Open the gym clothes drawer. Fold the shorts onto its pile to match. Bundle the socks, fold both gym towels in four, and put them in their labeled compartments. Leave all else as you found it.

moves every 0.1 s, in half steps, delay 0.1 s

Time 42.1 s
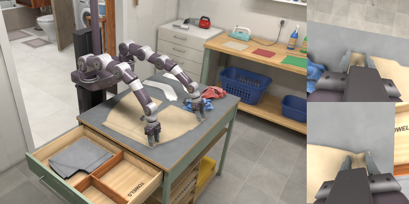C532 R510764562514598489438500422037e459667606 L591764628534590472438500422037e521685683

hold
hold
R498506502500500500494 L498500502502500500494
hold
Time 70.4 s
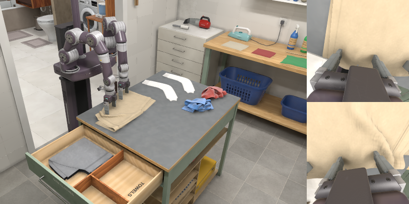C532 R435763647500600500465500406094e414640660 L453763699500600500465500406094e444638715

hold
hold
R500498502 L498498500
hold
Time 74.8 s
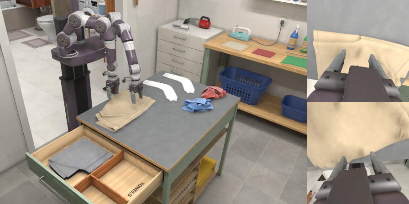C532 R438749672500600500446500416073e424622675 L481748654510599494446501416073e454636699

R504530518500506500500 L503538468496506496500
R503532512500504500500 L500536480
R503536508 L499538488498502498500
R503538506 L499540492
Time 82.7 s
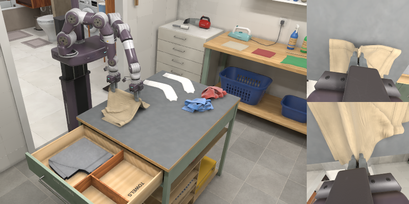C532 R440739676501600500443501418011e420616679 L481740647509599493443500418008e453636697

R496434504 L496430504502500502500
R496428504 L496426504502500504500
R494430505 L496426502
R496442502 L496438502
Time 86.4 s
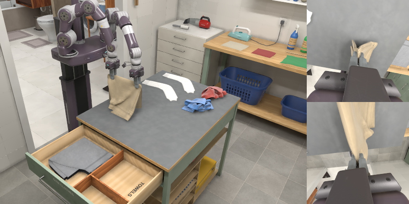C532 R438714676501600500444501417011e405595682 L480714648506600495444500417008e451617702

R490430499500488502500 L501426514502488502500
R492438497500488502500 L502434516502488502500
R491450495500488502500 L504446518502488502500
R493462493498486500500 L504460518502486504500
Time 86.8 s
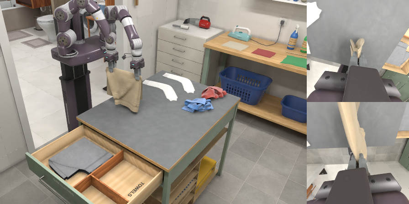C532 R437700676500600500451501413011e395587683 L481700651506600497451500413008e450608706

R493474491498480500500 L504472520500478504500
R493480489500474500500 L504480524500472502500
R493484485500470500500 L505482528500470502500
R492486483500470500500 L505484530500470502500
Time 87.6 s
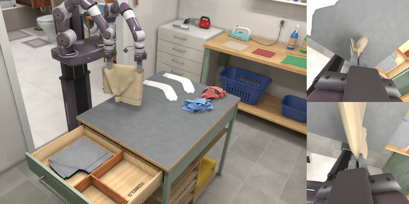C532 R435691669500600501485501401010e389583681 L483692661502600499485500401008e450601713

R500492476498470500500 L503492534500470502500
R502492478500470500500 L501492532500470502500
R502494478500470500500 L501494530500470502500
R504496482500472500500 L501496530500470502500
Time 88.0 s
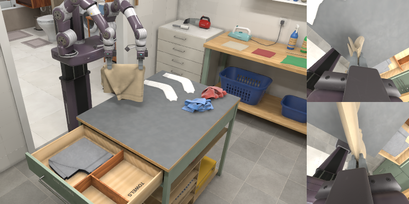C532 R435690663500600500507500400010e389582679 L484690667501600500507500400008e450598717

R506498483498472500500 L499496528500470502500
R509498485498470500500 L496496526500470502500
R511498485500470500500 L494496525500470500500
R512498483500470500500 L494498525500470500500
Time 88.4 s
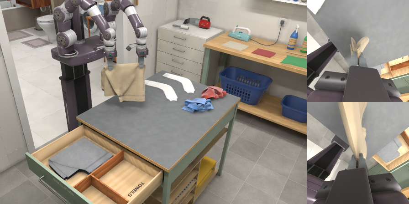C532 R436690659500600500528500404010e390583677 L485690673500600500528500404008e450595721

R514498481500472500500 L492498525500472500500
R514498481500472498500 L492498525500470500500
R516498482500470498500 L492496525500470500500
R518498482498470500500 L490496525500470500500
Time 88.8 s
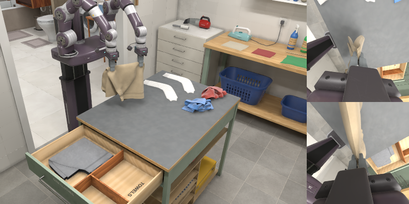C532 R440690655500600501548501412010e393584675 L484690677500600500548500412008e449593724

R518496480498470500495 L488498525500470500500
R520496480500472498500 L488498525500470502500
R522498480500472498500 L488496523500470502500
R520500482500472500500 L486498521500472500500
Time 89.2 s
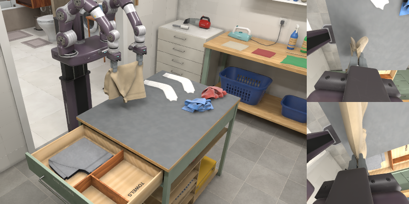C532 R444689651500600500566500425008e396586673 L482690682500600500566500425008e448591727

R519498484500476500500 L490498517500478500500
R513496489500484500500 L491498513502484500500
R506498495498492498500 L495496507500490500500
L496498504500496500500
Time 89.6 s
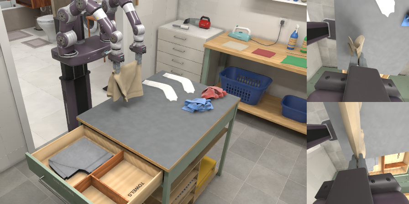C532 R448690647500600501578501437008e400588670 L480690686500600500578500437008e446589729

hold
hold
hold
B500498500
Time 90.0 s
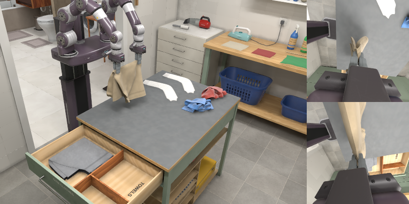C532 R448690647501600500578499438008e399588670 L480690686500600500579500438008e446589729

B500493500
L496496500 B500485500
L494496497 B500475500
R491498495502500500500 B499466500
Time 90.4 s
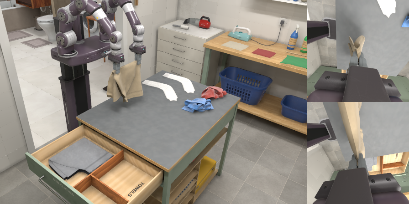C532 R447690646500600499578499438008e398588668 L479690685499600500579500438008e444589727

B499458499
B499451499
B500444499
B500439500
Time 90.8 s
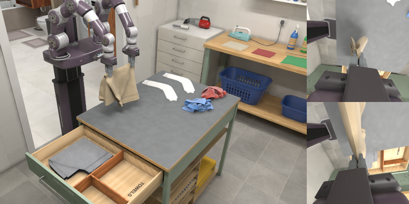C532 R436690632500600500578500438008e387588655 L467690671500600500578500438008e434589713

B499435500
B499431499
B499428499
B499427499
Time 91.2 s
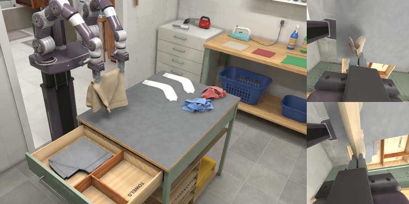C532 R420690611500600500578500438008e370588634 L451690649500600500578500438008e417589692

B499426499
B499428499
B499430500
B499434500
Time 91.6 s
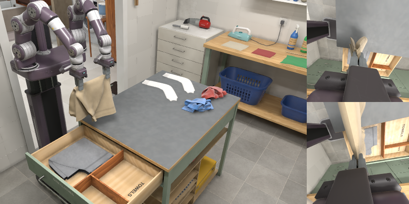C532 R400690586500600500578500437008e351588610 L431690625500600500578500438008e398589668

B499439499
B499444499
B500451500
B500458500
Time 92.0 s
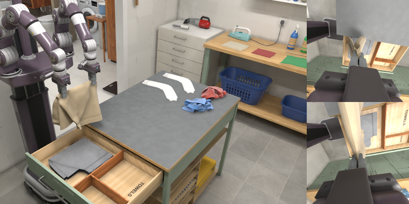C532 R383690565500600500578500437008e335588589 L415690604500600501578500438008e382589648

B500466500
B499474499
B500482500
R501496506
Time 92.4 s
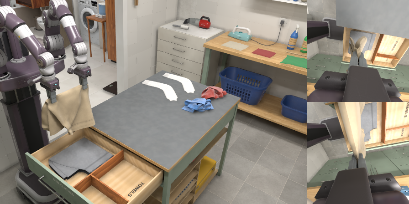C532 R374690553500600500578500437008e325588577 L405690592500600501578500438008e372589636

hold
hold
hold
hold
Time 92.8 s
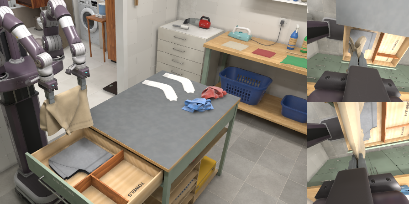C532 R373690552500600500578500437008e324588576 L405690591500600500578500438008e371589634

hold
hold
hold
hold
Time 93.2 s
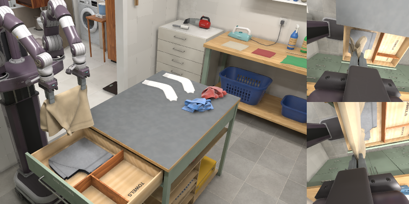C532 R373690552500600500578500437008e324588576 L404690591500600500578500438008e371589634

hold
hold
hold
hold
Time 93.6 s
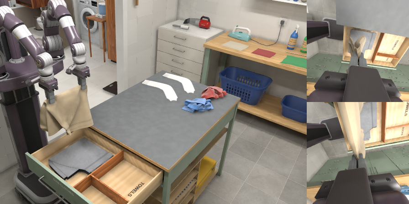C532 R373690552500600500578500437008e324588576 L405690591500600500578500438008e371589634

hold
hold
hold
hold
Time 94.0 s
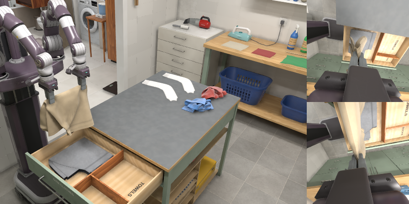C532 R373690552500600500578500437008e324588576 L404690591500600500578500438008e371589634

hold
hold
hold
hold
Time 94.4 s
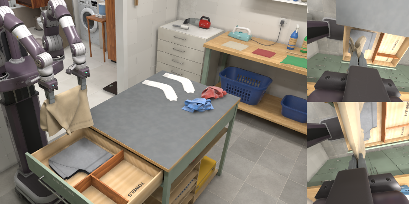C532 R373690552500600500578500437008e324588576 L404690591500600500578500438008e371589634

hold
hold
hold
hold
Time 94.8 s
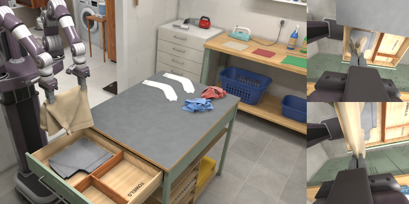C532 R373690552500600500578500437008e324588576 L404690591500600500578500438008e371589634

hold
hold
R511504491498500498500 L511504491498500498500
R526510477496500496500 L526510477496500496500
R543518464495500492500 L541516466495498492500
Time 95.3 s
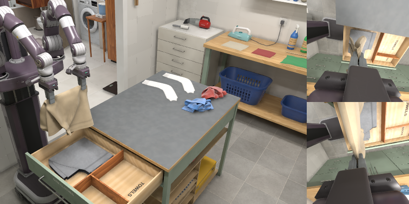C532 R374690551501600500578499437008e325588575 L405690590500600500578500437008e372590633

R554522457493498491500 L550522459493498491500
R554526455493498491500 L552526457491500491500
R552526457491500489500 L550526457491500491500
R550526459491500489500 L549524461491498489500
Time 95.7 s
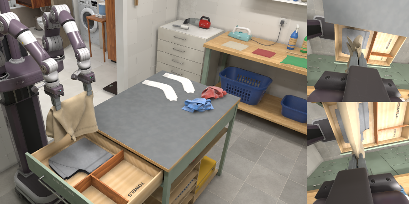C532 R384695543505600496578494438008e332595571 L415695582505600496578493438008e377596628

R549526461491500489500 L547524463491498489500
R545528464491498491500 L543526466491498489500
R543528466491498491500 L541528466491500491500
R539528468493500489500 L539528468491500491500
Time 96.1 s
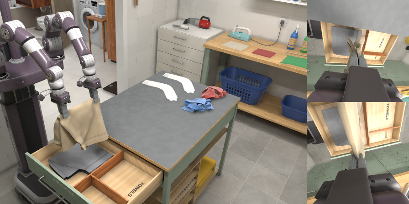C532 R395701534512599491578485439008e338602566 L425701574512599491578485439008e382603623

R537528470493500489500 L537530470491500491500
R535530471493500491500 L535530471493498491500
R537532470493500493500 L535532471493500491500
R536536473493500493500 L535534471493500493500
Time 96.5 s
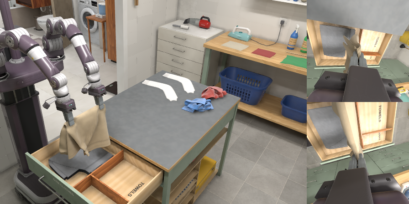C532 R403708528518597486577478440007e343610563 L434708567517598487577478440008e387612619

R534536473493500493500 L534534473493500493500
R530536475493500493500 L530534477493500493500
R526534479493500491500 L526534479493500491500
R521532484493500491500 L521534484493500491500
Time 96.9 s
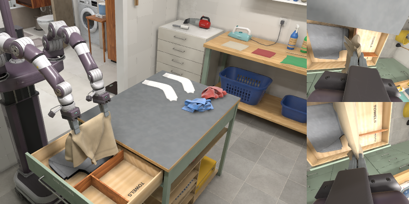C532 R410716522522596483576472441007e348620560 L441716561522596483576472441008e391621615

R513532489495500492500 L513532489493500493500
R506532495495500494500 L508530495493500495500
R500530500 L502528500
R496528504 L496528504
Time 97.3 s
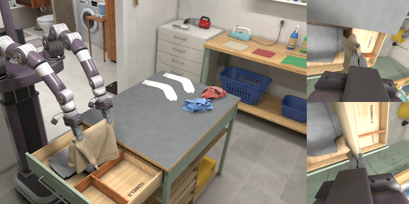C532 R414724519526594480574467442007e350627559 L445724558526594479574467442008e392628613

R493528507 L492528505
R491528507 L491528507
R489528509 L489528509
R487530511 L485530511
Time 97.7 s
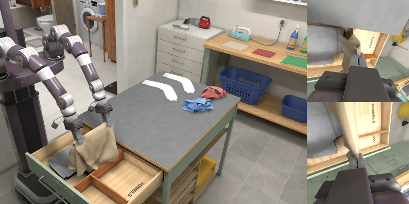C532 R413731520526594479574466442007e351631558 L444731559526594479574466442008e393632612

R485528513 L483530512
R479530516 L479530516
R476530518 L476530518
R472530523 L472532523
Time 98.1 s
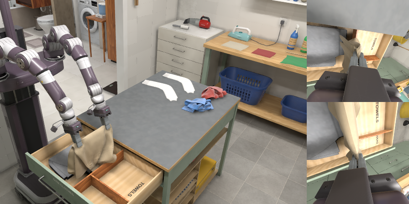C532 R410738522526594479574466442007e351634559 L441737561527594479574466442008e392635612

R470530525 L470530523
R468530525500500498500 L468530525
R468532525 L468532525
R468532525 L468532525
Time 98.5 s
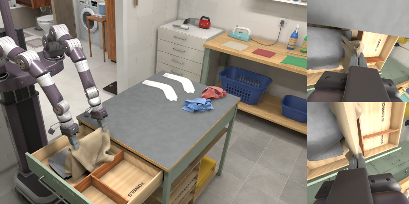C532 R404745526527594479574466442007e350636560 L435745566527594479574466442008e391637613

R468530525 L470530523
R470530523 L472530523
R472530523 L472530523
R472532523 L472532523
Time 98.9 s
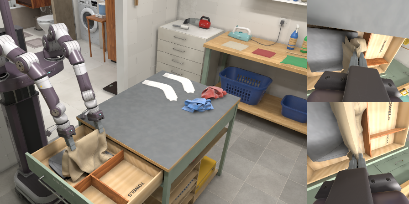C532 R398752531527594479574466442007e348639562 L429752570527594479574466442008e388640614

R472530523 L472532523
R470530523 L472530523
R472530523 L470530523
R472530523 L470530523
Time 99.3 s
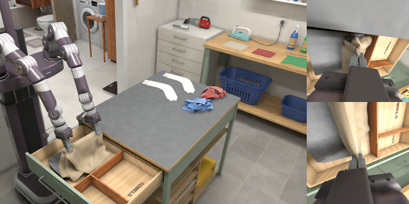C532 R393759536527594479574466442007e343645565 L424759575527594479574466442008e384646617

R472530523 L472530523
R472530523 L472528523
R472530523 L472528523
R472528523 L474528523
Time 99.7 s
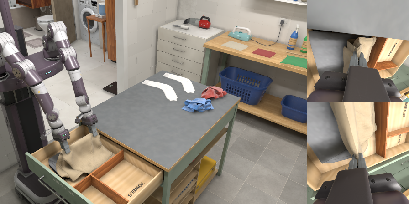C532 R387766540527594479574466442007e338652569 L418766579527594479574466442008e380652622

R472526521 L474528523
R474526521 L474526521
R474526521 L474526521
R474524521500500502500 L474524521500500500500
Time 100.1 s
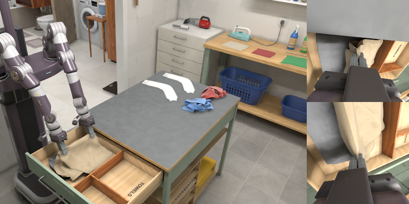C532 R382772544527594479574466442007e333658573 L412772584527594479574466442008e375658626

R474522521 L474524521
R474524521e495516507 L476522520500500502500
R476522518502500500500e498514504 L476522520
R478522520502500502500e500506500 L478520518500500502500e492514505
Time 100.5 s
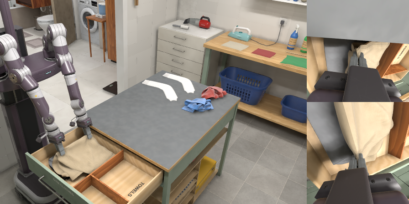C532 R376777548526594479574466442007e330662575 L407777588526594480574467442008e372663630

R476520518502500502500e487520509 L476522520e492514503
R476518518e489516509 L476520518502500502500e490514505
R478518518 L476520518e490514505
R481514516500500502500 L481514514e494510503
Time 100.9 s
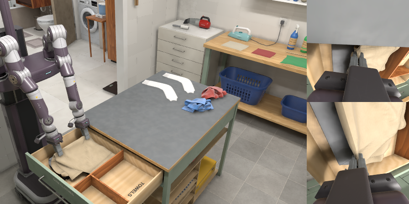C532 R372782552525595480575468441007e328665576 L403782592525595480575468442008e370666631

R487510511 L489508509
R493504507 L493504507
hold
hold
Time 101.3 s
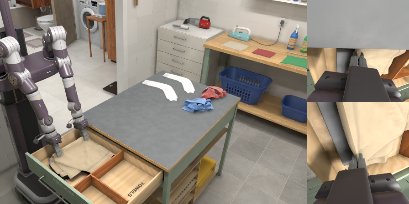C532 R369785554524595481575469441007e327667578 L400785594525595481575469442008e368668632

hold
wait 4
R494500505502500500500 L496500504500500502500
R493504509502500502500 L493504509502500504500
R489506511504500504500 L489506511504500504500
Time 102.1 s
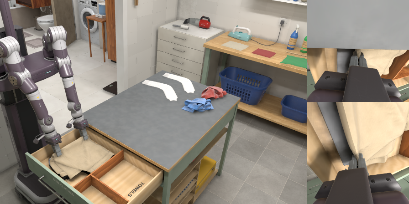C532 R369785555524595481575469441007e327667577 L400785594524595481575469441008e369668632

R485508513505500506500e521496492 L487508513505500506500
R485508515505500506500 L485508515505500506500
R484506518505500508500 L485506515505500506500
R484506518505500508500 L484504518505500506500
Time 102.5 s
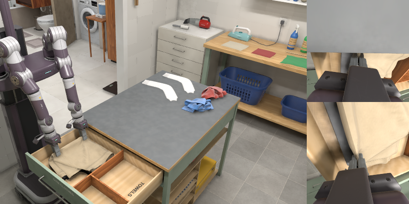C532 R367787557521596484576474440007e330666577 L397787596520597484576474440008e370667630

R483504516505500506500 L484504518505500506500
R482504518505500506500 L484504518505500506500
R483504516505500506500 L483504516505500506500
R485504513505498506500 L487502513505500506500
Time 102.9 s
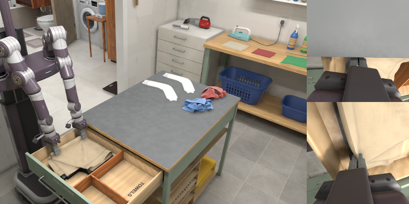C532 R364788560517598487577479440008e333665576 L394788599517598487577479440008e371666628

R489502511 L491502511
R495500507502500502500 L495500507
L496500504500498502500
hold
